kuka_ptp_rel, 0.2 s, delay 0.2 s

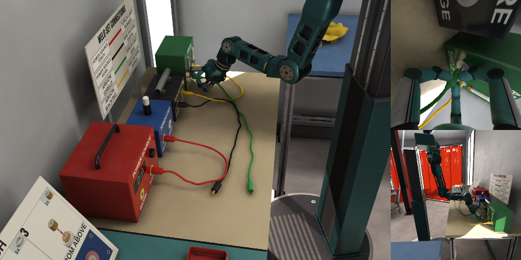R joints 50 8 88 14 -77 5, 440 -362 51, 63 -59 -51, 14 -56 82, 14, tips 0 -17 135, 12 7 136, -14 8 135. Torso joints 789. Base. Camera 543 1099 943, -5 -78 -62, -99 10 -5

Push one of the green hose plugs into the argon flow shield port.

PTP_REL {A1 0.06, A2 0.00, A3 -0.01, A4 0.04, A5 0.02, A6 -0.06}
GRIP(0.0)
SET_thumb({thumb_x 0.0, thumb_y 1.0, thumb_z -0.8})
SET_index({index_x -1.0, index_y -1.0, index_z -0.6})
SET_middle({middle_x 1.0, middle_y -0.5, middle_z -0.6})
